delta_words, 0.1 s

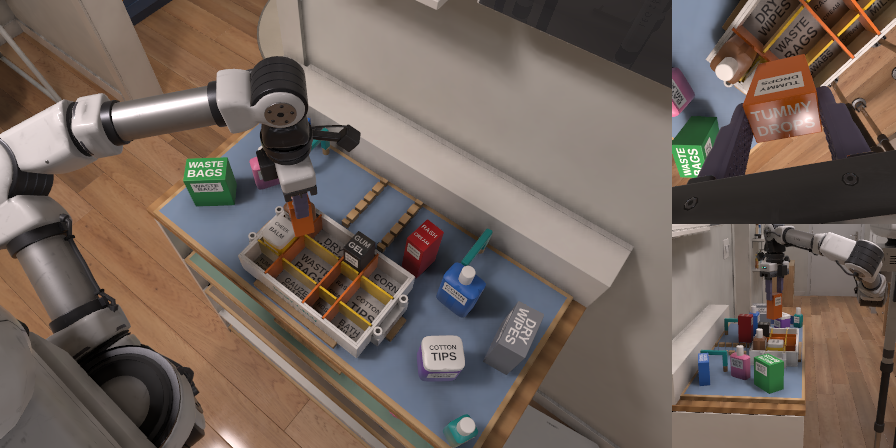R -79 655 438, 0 100 0, 28 0 -96, 50. Base. Camera 908, -2 86 51, 100 3 0

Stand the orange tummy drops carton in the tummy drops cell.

R left 53 down 17 near 9 ccw 22 close 4 B500500500
